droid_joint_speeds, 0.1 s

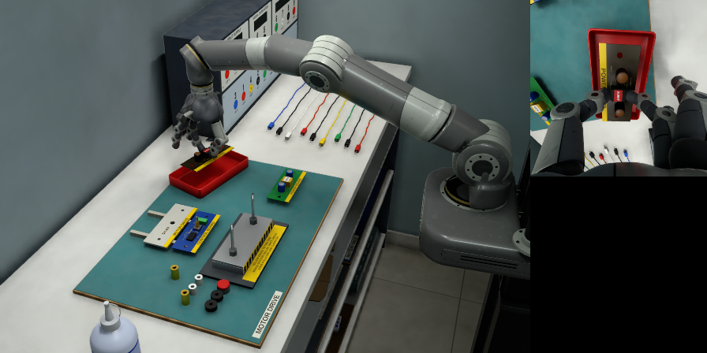R joints 0 60 -30 51 1 89 -28, 771 -167 109, -1 0 -100, 92 -38 -1, 22, tips 0 -25 175, 30 95 176, 0 21 178, -30 96 176. Torso joints 859. Base. Camera 207 1214 992, 23 -80 -55, -96 -27 -1

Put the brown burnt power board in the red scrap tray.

[0.01, 0.08, 0.03, 0.03, 0.07, -0.13, 0.04, 0.95, 0.000, 0.000, 0.000, 0.000, 0.000, 0.000, 0.000, 0.000, 0.000, 0.000, 0.000, 0.000, 0.000, 0.000, 0.000, 0.00]
